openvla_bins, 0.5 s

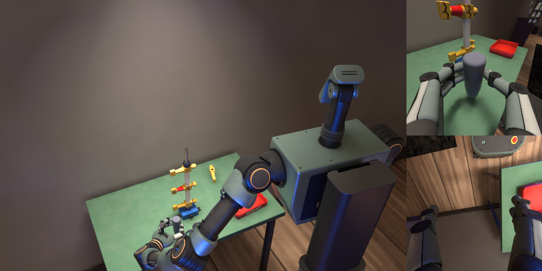R 464 188 1805, 0 78 62, -95 20 -25, 126, tips 0 -75 146, 12 74 147, -12 74 147. L -114 380 1641, 44 -34 83, 89 28 -36, 28, tips 0 22 145, 12 -23 146, -12 -23 146. Base. Camera 1422, 0 -78 -62

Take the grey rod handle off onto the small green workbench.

128 128 128 128 128 128 255 128 128 128 128 128 128 128 128 128 129 131 130 127 127 128 27 128 128 128 128 128 128 128 128 128 128 128 128
